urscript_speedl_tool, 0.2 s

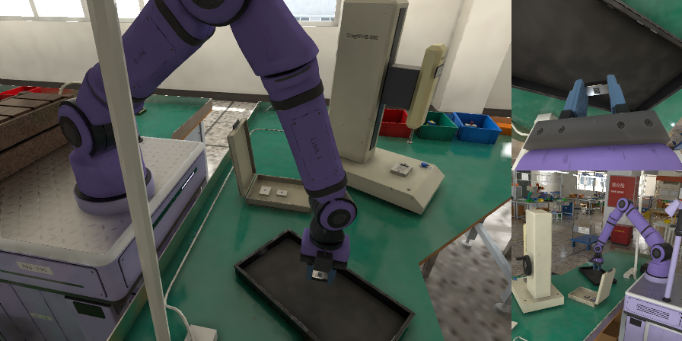R 145 536 455, -1 100 0, 97 1 -24, 34. Camera 614, 0 51 86, 100 0 0

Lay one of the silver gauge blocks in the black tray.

speedl(in_tool([-0.021, 0.001, 0.084, 0.00, 0.00, 0.00]), a=5)
rq_move(255)
